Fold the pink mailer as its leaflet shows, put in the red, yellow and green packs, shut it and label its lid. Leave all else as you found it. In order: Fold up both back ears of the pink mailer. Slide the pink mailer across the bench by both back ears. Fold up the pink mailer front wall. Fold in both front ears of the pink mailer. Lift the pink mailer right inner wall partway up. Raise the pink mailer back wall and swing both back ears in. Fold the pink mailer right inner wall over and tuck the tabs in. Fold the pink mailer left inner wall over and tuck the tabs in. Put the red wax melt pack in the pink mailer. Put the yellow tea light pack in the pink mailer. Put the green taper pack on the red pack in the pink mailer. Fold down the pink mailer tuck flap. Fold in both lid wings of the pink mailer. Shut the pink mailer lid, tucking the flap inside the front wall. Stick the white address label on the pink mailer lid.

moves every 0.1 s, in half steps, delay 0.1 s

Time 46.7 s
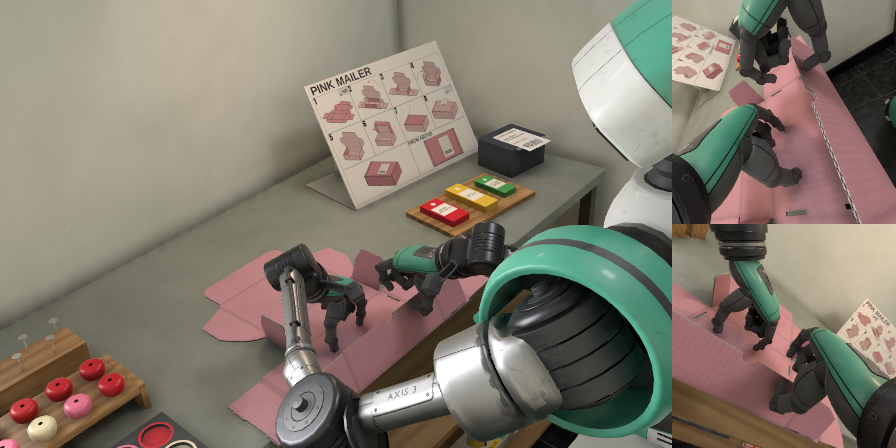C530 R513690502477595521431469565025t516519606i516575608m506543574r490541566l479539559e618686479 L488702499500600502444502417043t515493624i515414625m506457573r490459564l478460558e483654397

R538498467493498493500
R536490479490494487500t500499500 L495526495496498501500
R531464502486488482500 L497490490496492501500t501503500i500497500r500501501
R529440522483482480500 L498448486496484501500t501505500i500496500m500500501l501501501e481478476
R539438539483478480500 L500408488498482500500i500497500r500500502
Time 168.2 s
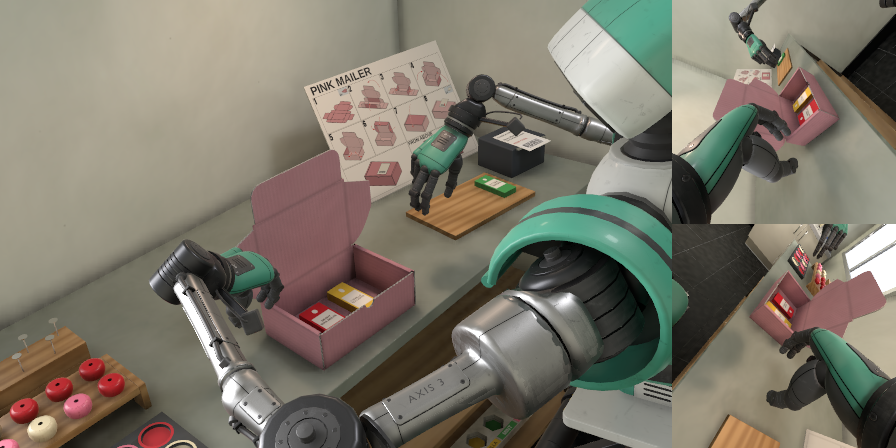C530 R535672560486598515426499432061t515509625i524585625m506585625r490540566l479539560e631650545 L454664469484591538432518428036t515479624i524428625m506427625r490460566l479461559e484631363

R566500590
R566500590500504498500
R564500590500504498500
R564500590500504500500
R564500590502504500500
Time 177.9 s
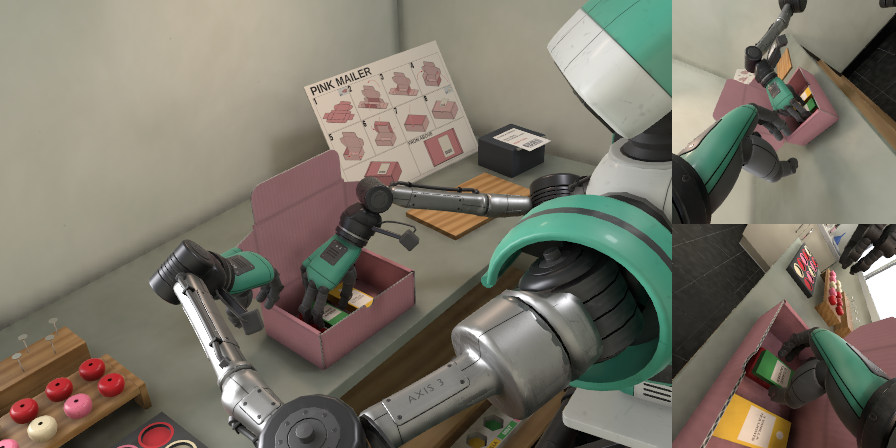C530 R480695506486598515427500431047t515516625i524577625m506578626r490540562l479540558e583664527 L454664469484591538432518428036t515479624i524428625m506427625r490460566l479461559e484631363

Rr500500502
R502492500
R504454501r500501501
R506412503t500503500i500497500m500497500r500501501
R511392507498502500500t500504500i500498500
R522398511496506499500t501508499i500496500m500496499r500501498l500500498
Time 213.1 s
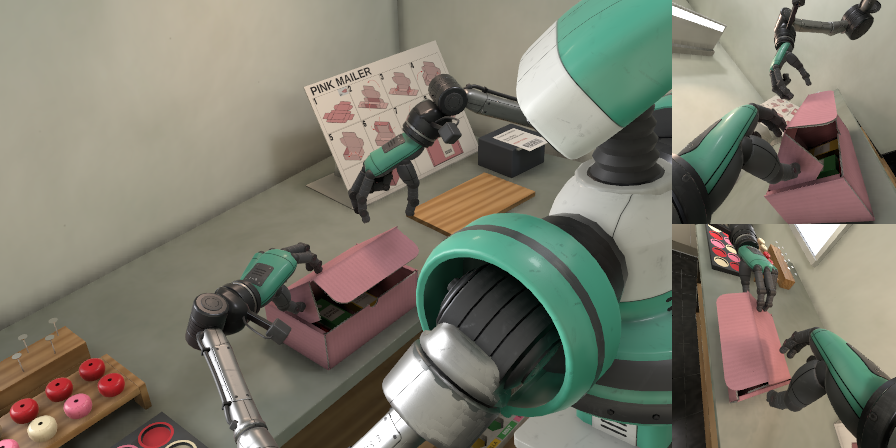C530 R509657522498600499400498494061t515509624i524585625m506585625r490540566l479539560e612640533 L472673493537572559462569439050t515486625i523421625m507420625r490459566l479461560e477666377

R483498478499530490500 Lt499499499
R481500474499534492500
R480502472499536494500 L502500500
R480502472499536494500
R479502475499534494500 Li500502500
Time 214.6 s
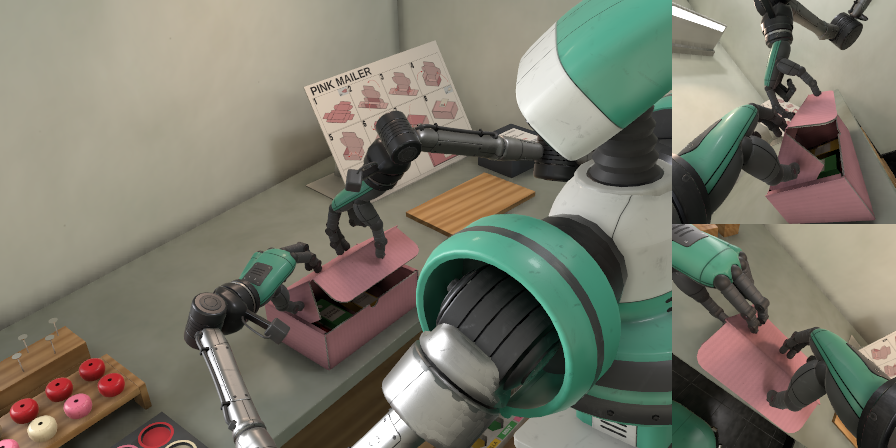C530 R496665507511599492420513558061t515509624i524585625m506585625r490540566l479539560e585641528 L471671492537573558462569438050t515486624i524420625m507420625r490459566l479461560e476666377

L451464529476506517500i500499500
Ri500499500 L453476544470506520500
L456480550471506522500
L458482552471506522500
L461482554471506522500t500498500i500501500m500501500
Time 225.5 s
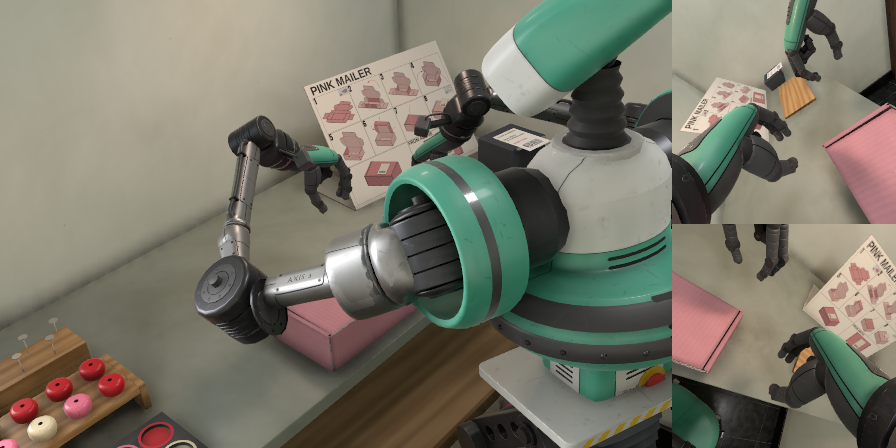C530 R534663544509599488440515578042t515518624i524575625m506575625r490540566l478539560e625639540 L485662547516598514426521436034t515478624i523429626m507429625r490460566l479461560e455644447

R569490562526512515500t500504500i500495500m500495500
R567492564526510515500t500503500i500497500m500497500
R567492566526510515500t500503500
R567494566526512515500t500505499i500497499m500497499
R569494566526512517500t499500500i500499500m500499500e585476455
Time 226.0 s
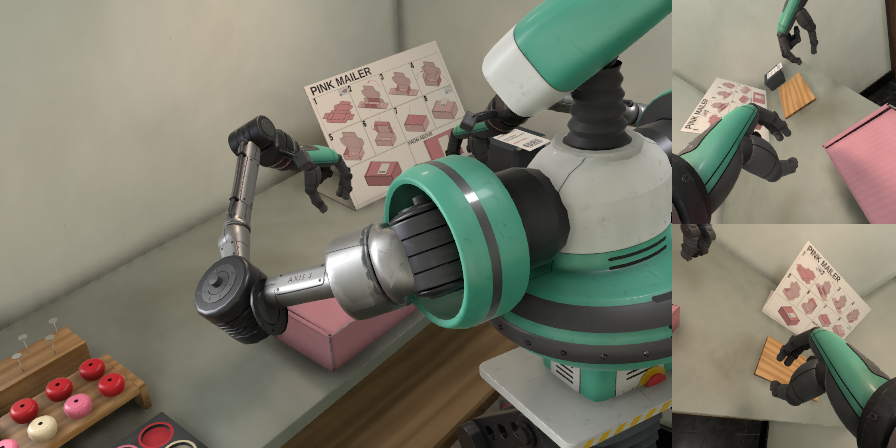C530 R549661560496600509446491584031t516523624i524569625m506569625r490540566l478539560e650638534 L485662547516598514426521436034t515478624i523429626m507429625r490460566l479461560e455644447

R572496569526510515500t500505499i500497499m500497499e581466453
R574496571526510515500t501512497i499494499m500494498r500500497l501501498
R572502573524508515500t500501500i500501500m500499500r500500501l501500500
R572504573522506513500t499495501m500503501r500500501
R572508573522504511500i501504501l500500501
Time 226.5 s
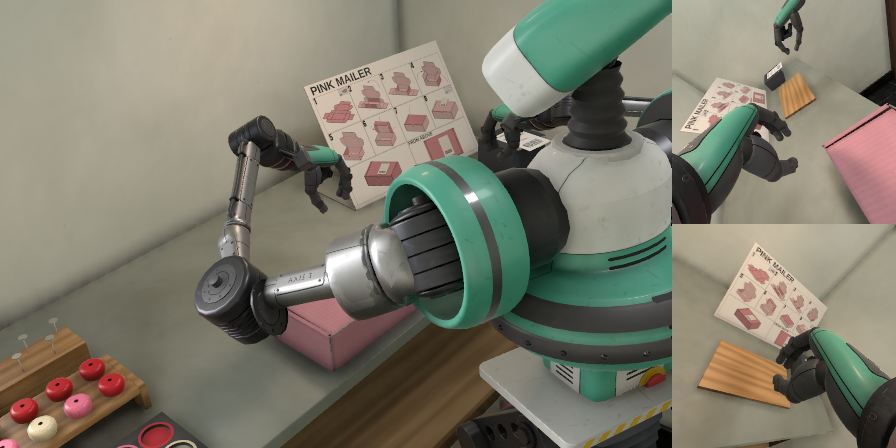C530 R567660579485593532458464583016t516533622i523564624m506564624r490540564l479539559e670630521 L485662547516598514426521436034t515478624i523429626m507429625r490460566l479461560e455644447

R572512573522502511500t500496501
R573514577520500512500
R575516581520498512500
R579518582521498509500
R579518582521500509500
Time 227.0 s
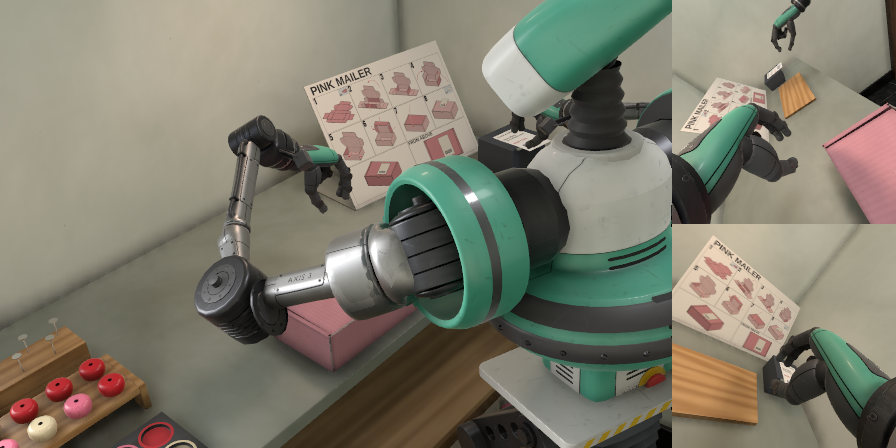C530 R588662602475583550464444574028t515525624i524568625m506568625r490540566l479539560e678623513 L485662547516598514426521436034t515478624i523429626m507429625r490460566l479461560e455644447

R575518581521500509500
R570518576519498510500
R549514550513498506500
R521506519
R502498502
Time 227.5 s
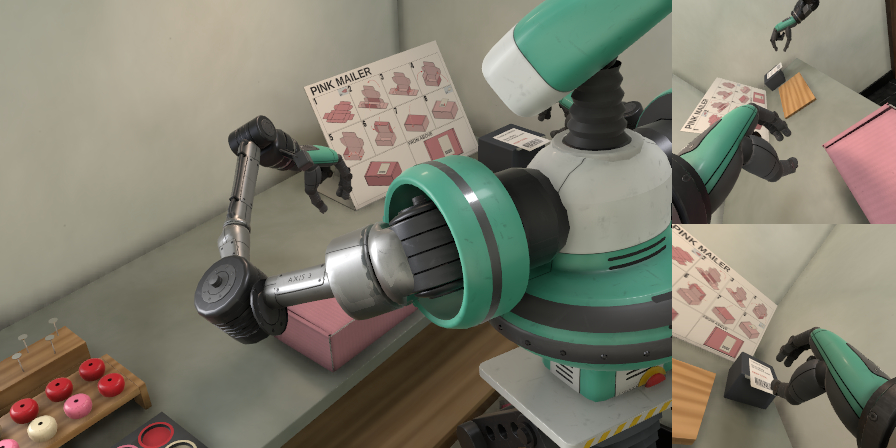C530 R606667622468571562468430564028t515525624i524568625m506568625r490540566l479539560e678628512 L485662547516598514426521436034t515478624i523429626m507429625r490460566l479461560e455644447

hold
hold
hold
hold
hold
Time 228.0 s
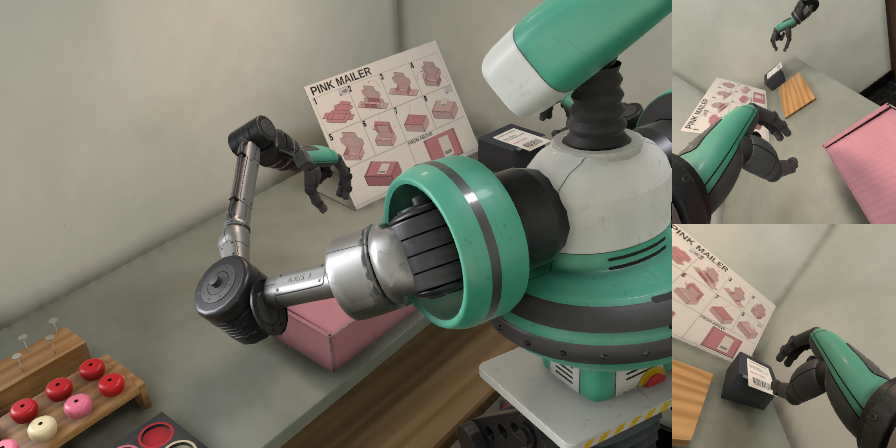C530 R606666622468571563468429563028t515525624i524568625m506568625r490540566l479539560e678628512 L485662547516598514426521436034t515478624i523429626m507429625r490460566l479461560e455644447

Re499512496
Re499518494
Re499520494
Re499524492
Re499524492
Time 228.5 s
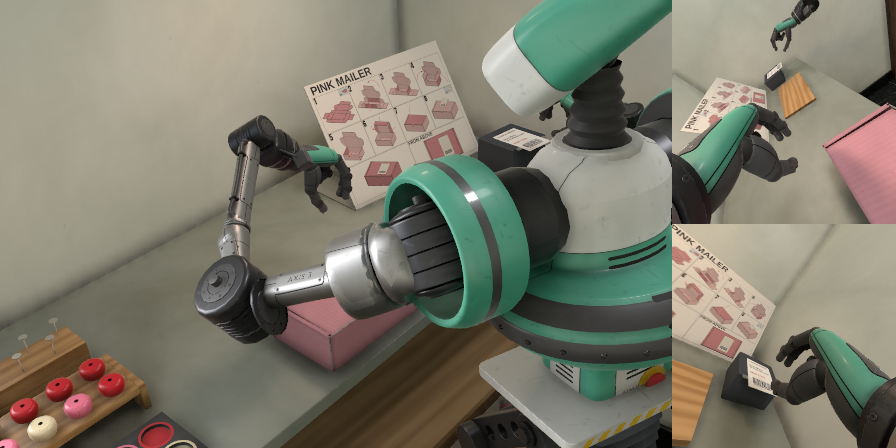C530 R606666622468571563468429563028t515525624i524568625m506568625r490540566l479539560e678631511 L485662547516598514426521436034t515478624i523429626m507429625r490460566l479461560e455644447

R502498500e499522492
Re497524492
R498502500502500502500e493538489
R501518504515500506500
R509538507526502513500
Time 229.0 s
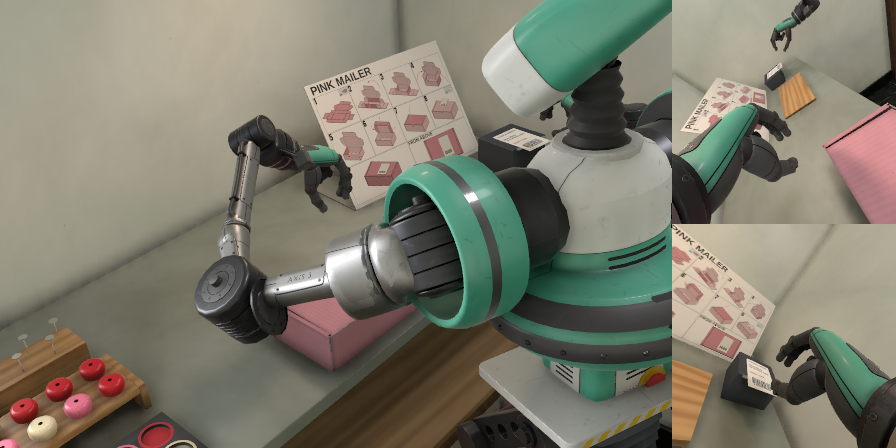C530 R606666622467570563468429563028t515525624i524568625m506568625r490540566l479539560e677638509 L485662547516598514426521436034t515478624i523429626m507429625r490460566l479461560e455644447

R517550510530504514500
R519552510530506514500
R514554512530506514500
R506554513530504514500
R493548521526502513500
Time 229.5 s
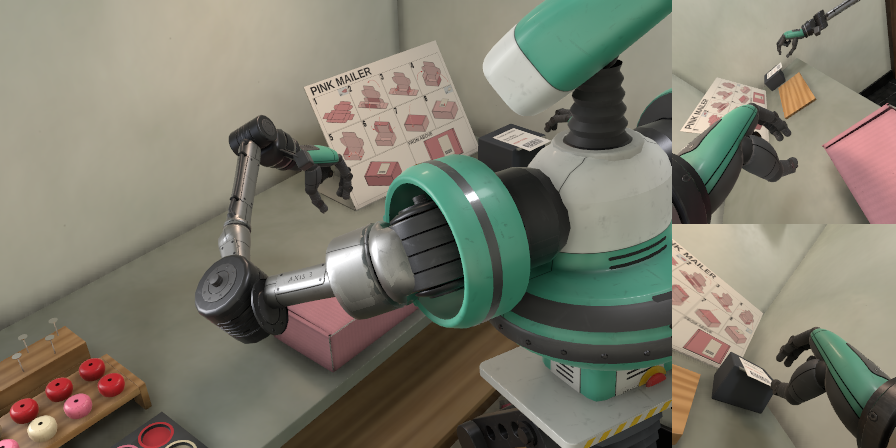C530 R609677626463548579479412543028t515525624i524568625m506568625r490540566l479539560e651676496 L485662547515598514426521436034t515478624i523429626m507429625r490460566l479461560e455644448

R486540528521502509500
R482526533513500506500
R482516535507500505500
R484506534
R486502528502500500500
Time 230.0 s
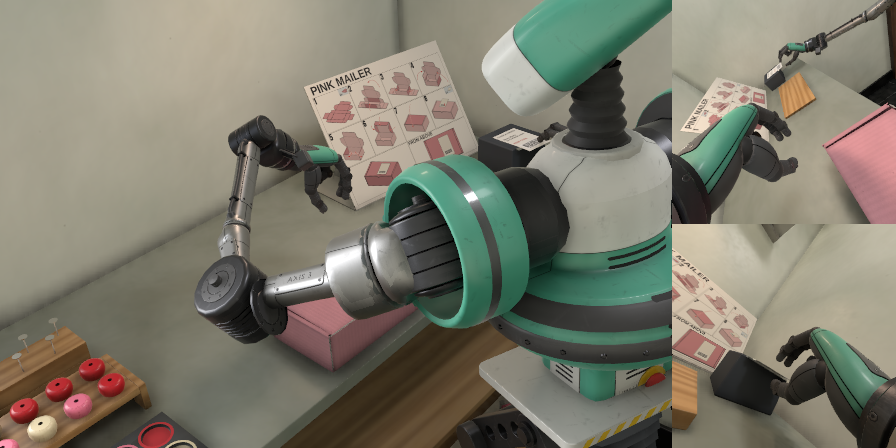C530 R606685633460532586487405529028t515525624i524568625m506568625r490540566l479539560e628680504 L485662547515598514426521436034t515478624i523429626m507429625r490460566l479461560e455644447

R490500517
hold
hold
Rt500503500i500498500m500498500
Rt500505500i500496500m500496500
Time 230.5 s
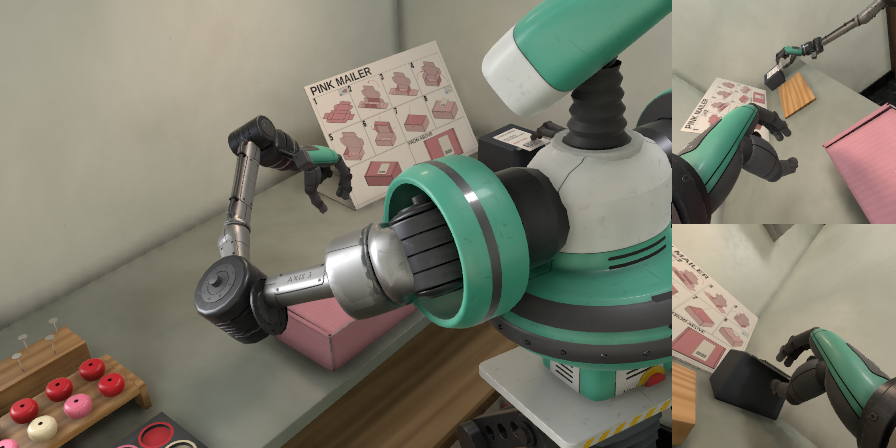C530 R604686637460531586487405528028t515525624i524568625m506568625r490540566l479539560e626678509 L485662547516598514426521436034t515478624i523429626m507429625r490460566l479461560e455644447

Rt500505500i500496500m500496500
Rt500504500i500495500m500496500
Rt500504500i500495500m500496500
Ri500495500m500496500
Rt500504500i500495500m500496500
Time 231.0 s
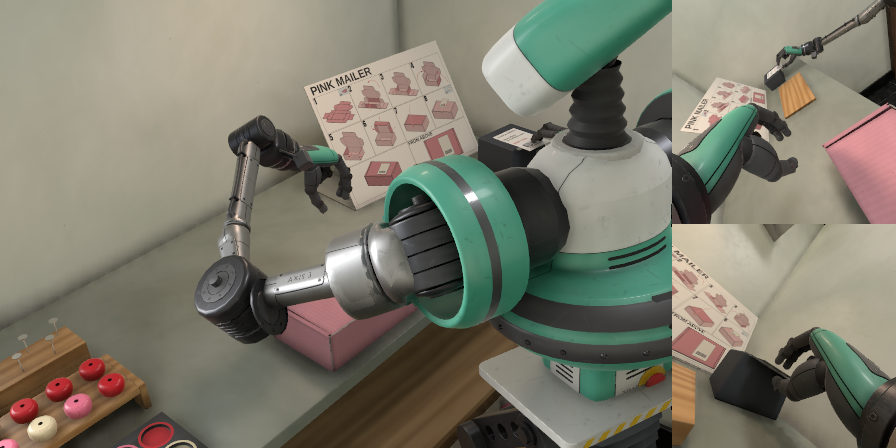C530 R604686637460531586487405528016t515531624i524562625m506562625r490540566l479539560e626678509 L485662547516598514426521436034t515478624i523429626m507429625r490460566l479461560e455644447

Rt500504500i500495500m500496500
Rt500504500i500495500m500495500
Rt500504500i500495500m500495500
Rt500504500i500495500m500495500
Rt499504500i499500500m500495500
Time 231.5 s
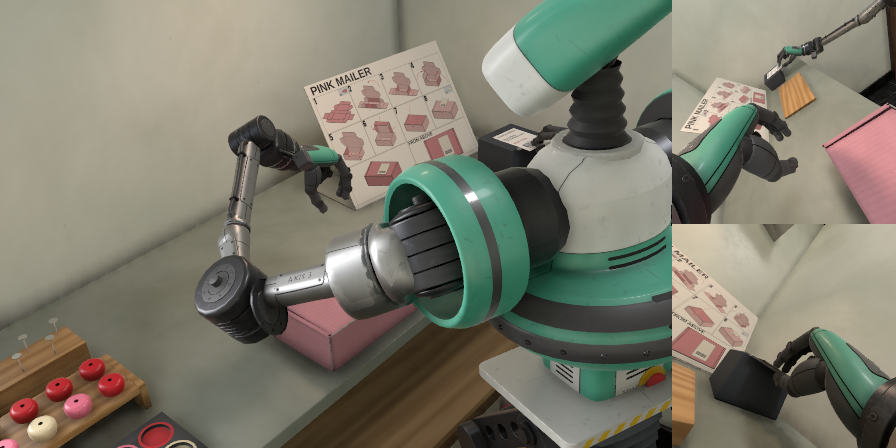C530 R604686637460531586487405528003t516537624i524555626m506555625r490540566l479539560e626678509 L485662547516598514426521436034t515478624i523429626m507429625r490460566l479461560e455644447

Rt499504500m500500499
Rt500501499i499497499m500499499
Rt500505498i499494498m500496498r500500499l500500499
Rt501507497i499492498m499494498r500500497l501500497
Rt501508497
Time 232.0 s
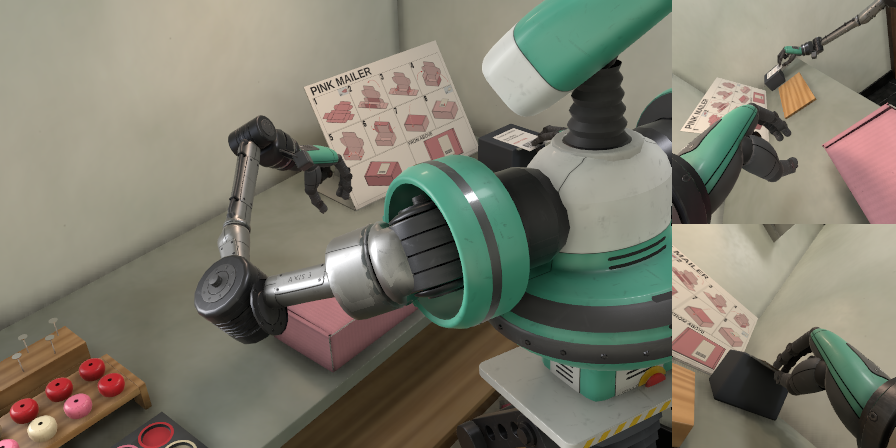C530 R604685637460531586487405528000t515539624i524553626m507553625r490540565l479539559e626678509 L485662547516598514426521436034t515478624i523429626m507429625r490460566l479461560e455644447

R502500500r500500497l501501497
R503494494m500496498r500500497l501500497
R506486487502500502500r500500497l500500498
R512476480504500503500r500500497l500500498
R514466472506500503500i499496498r500500497l500500498
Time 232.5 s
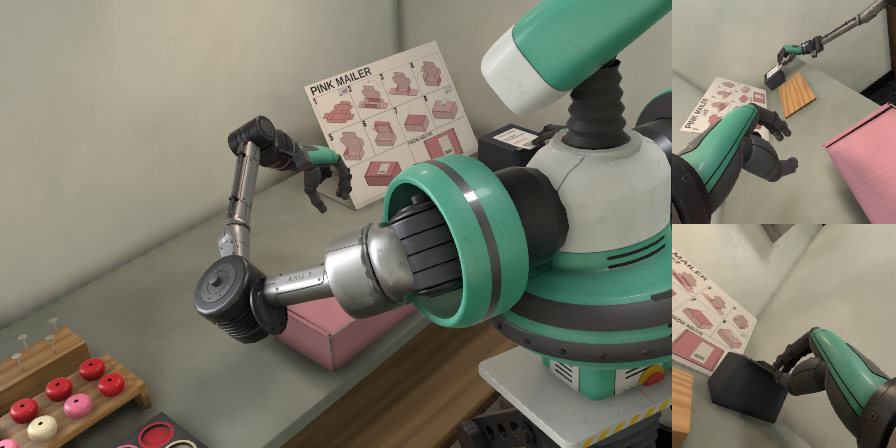C530 R604684637460530587488405527000t515540624i524551626m506552625r490540560l479539555e626678508 L485662547516598514426521436034t515478624i523429626m507429625r490460566l479461560e455644447

R512452468508500503500l500501498
R508444471508500503500
R502438469506500503500r500501499l500501499
R493432465506500503500
R484426458506500503500
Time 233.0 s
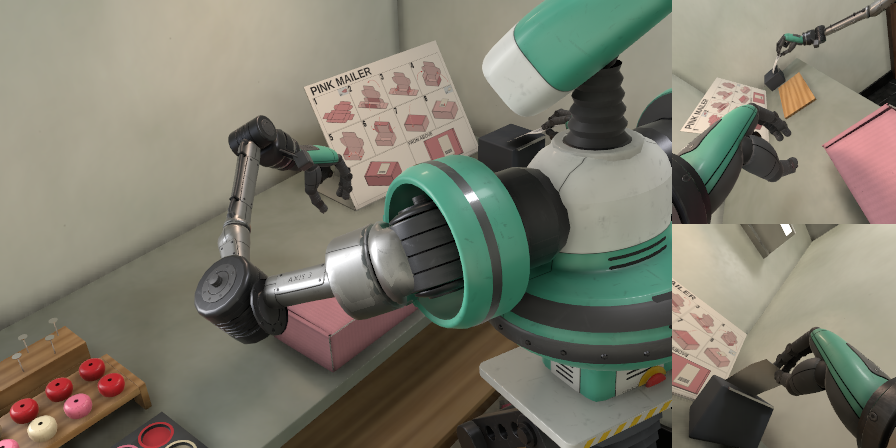C530 R607670628459524588490403521000t515540624i524551625m506552625r491540558l479541552e630682500 L485662547516598514426521436034t515478624i523429626m507429625r490460566l479461560e455644447

R482426454506500503500t500507498r499501499l500501499e509512462
R488450469e503508477
Re499504492
Rr500502499
hold
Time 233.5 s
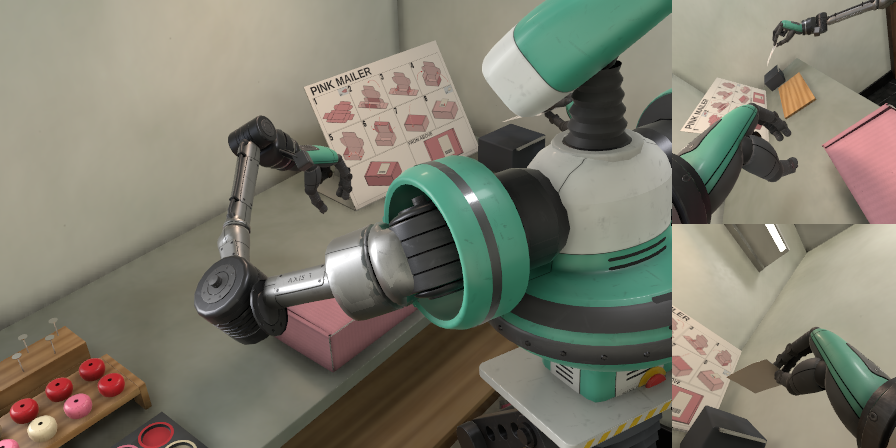C530 R604658621459520589492402518000t515540624i524551625m506552625r490541557l478542551e633684493 L485662546516598514426521436034t515478624i523429626m507429625r490460566l479461560e455644447

hold
hold
R502498498
hold
hold
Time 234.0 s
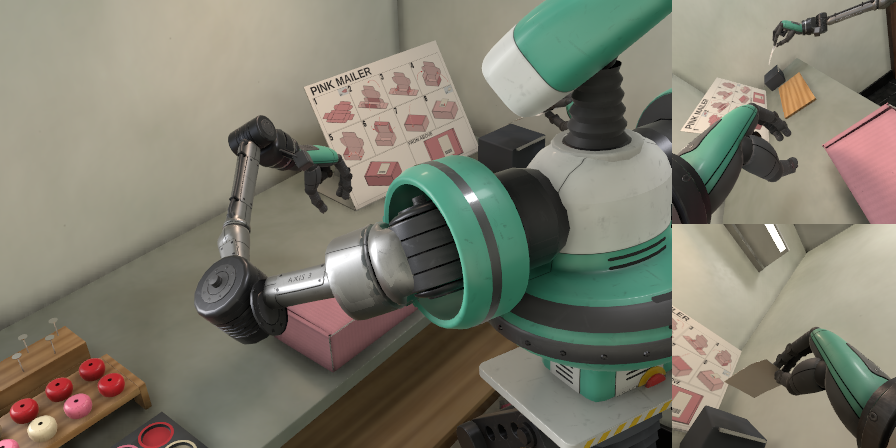C530 R604658621459520589492402518000t515540624i524551625m506552625r490543556l478542551e633684493 L485662547516598514426521436034t515478624i523429626m507429625r490460566l479461560e455644447

hold
B496499500
B485494499
B471489499
B463485498
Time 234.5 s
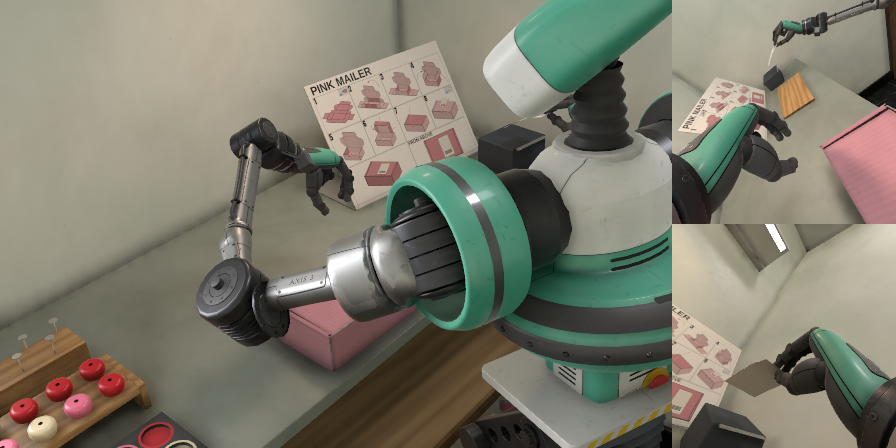C530 R606659619459521589491402519000t515540624i524551625m506552625r490543556l478542551e634684491 L487663545516598513426521436034t515478624i523429626m507429625r490460566l479461560e456644446

B464485498
B474489498
B488495500
hold
hold
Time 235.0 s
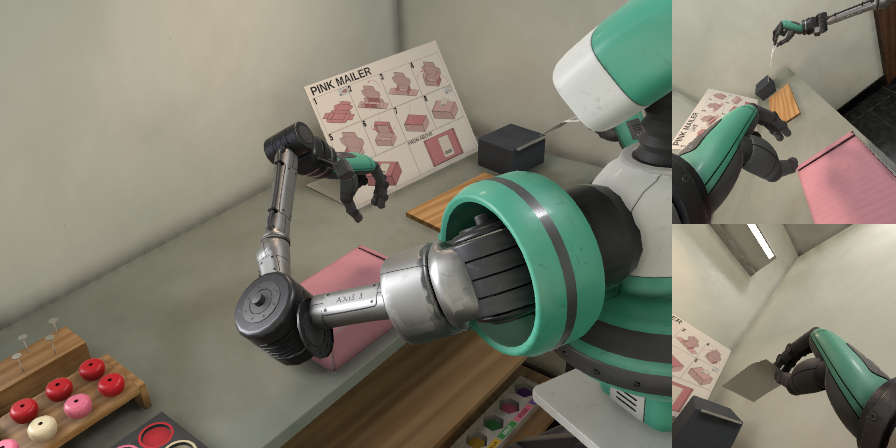C530 R620657607459519589492402518000t515540624i524551625m506552625r490543556l478542551e647684479 L500661534515598514425521437034t515478624i523429626m507429625r490460566l479461560e468644435

hold
hold
hold
hold
hold
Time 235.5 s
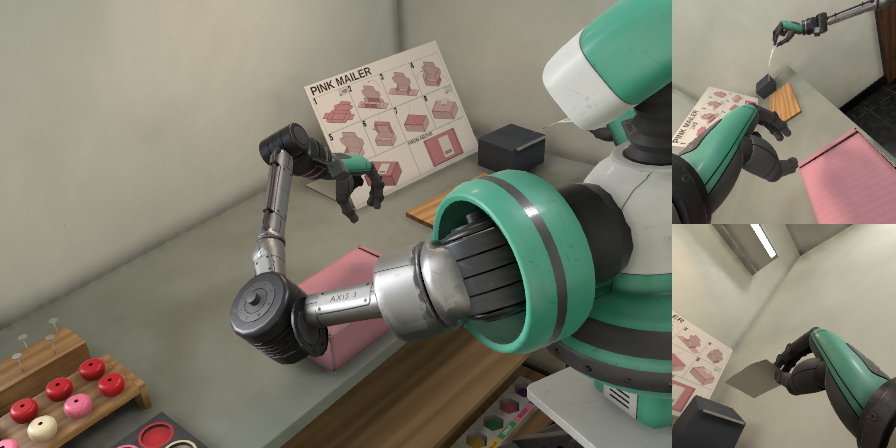C530 R618658608459520589492402518000t515540624i524551625m506552625r490543556l478542551e646684480 L499661534515598514425521437034t515478624i523429626m507429625r490460566l479461560e468644436

hold
hold
hold
Re512498500
Re530492500
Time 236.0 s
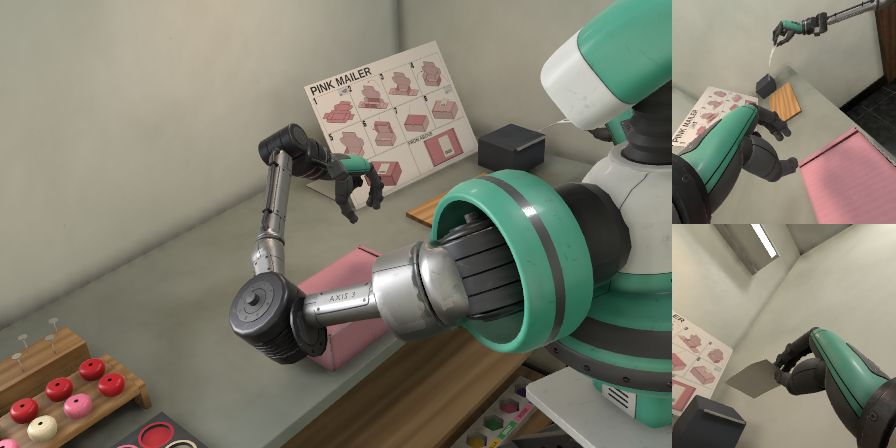C530 R618658609459520589492402518000t515540624i524551625m506552625r490543556l478542551e646684480 L499662535516598514425521437034t515478624i523429626m507429625r490460566l479461560e468644436

Re542488501
Re543486503
Re541486503
Re539484505
Re537482505
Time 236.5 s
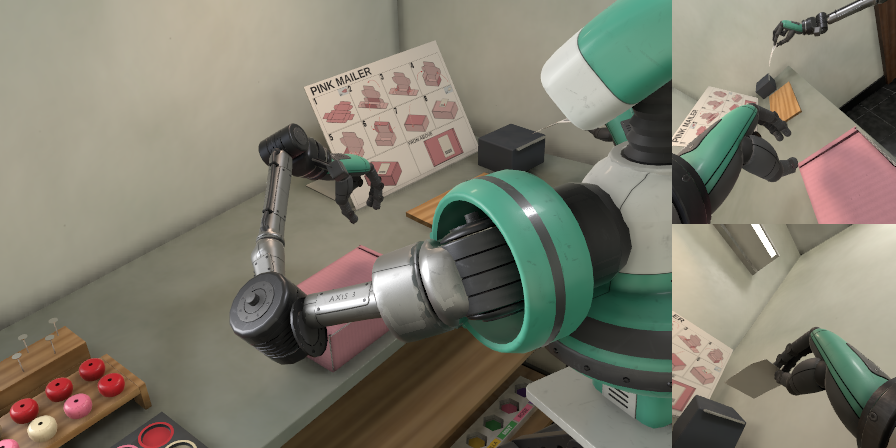C530 R618658609459520589492402518000t515540624i524551625m506552625r490543556l478542551e655681481 L499662535516598514426521437034t515478624i523429626m507429625r490460566l479461560e468644436

Re535482506
R502498500e533482506
Re533480508
Re536478510
Re536476510
